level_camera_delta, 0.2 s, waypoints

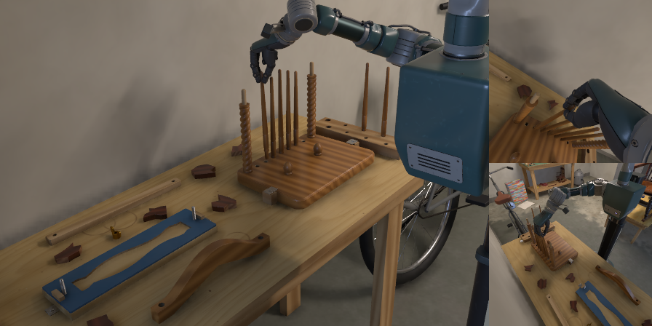R 26 475 1411, -7 99 8, -70 -11 71, 0, tips 15 40 123, 24 53 125, 6 56 125, -9 40 59, -20 38 54. Base. Camera 1558, -2 46 89, 100 5 0

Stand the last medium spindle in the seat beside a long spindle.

R501502500t501508497i499495498m500497499r500500500l500500500 B500500500
